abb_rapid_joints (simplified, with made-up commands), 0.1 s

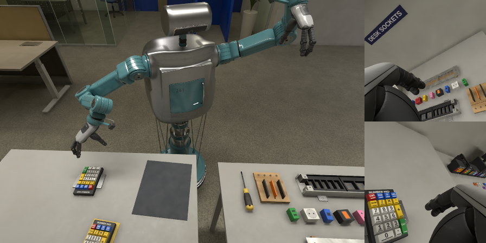R joints -25 57 39 137 32 -115 84, 283 -520 140, 0 0 -100, 23 -97 0, 96, tips 15 -12 123, 21 106 124, 4 106 126. L joints 134 55 -66 94 93 -115 40, 397 320 530, 0 0 -100, -100 0 0, 96, tips 15 12 123, 21 -106 124, 4 -106 125. Torso joints 353. Base. Camera 939 -332 819, -69 26 -68, 35 94 0
T_ROB_R: MoveAbsJ [-24.8,57.1,39.4,137.1,32.4,-115.2,84.0], v10, fine, tool0;
T_ROB_R: g_MoveTo 96.0;
T_ROB_R: Set_thumb [15.4,-12.3,123.0];
T_ROB_R: Set_index [21.4,105.6,124.3];
T_ROB_R: Set_middle [4.1,106.2,125.7];
T_ROB_L: MoveAbsJ [134.2,55.4,-66.3,94.3,93.4,-115.2,40.0], v10, fine, tool0;
T_ROB_L: g_MoveTo 96.0;
T_ROB_L: Set_thumb [15.1,12.0,123.1];
T_ROB_L: Set_index [21.2,-105.7,124.2];
T_ROB_L: Set_middle [4.1,-106.2,125.3];
Set_torso [353.0];
Set_base [0.0,0.0,0.0];

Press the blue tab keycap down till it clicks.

Stop;
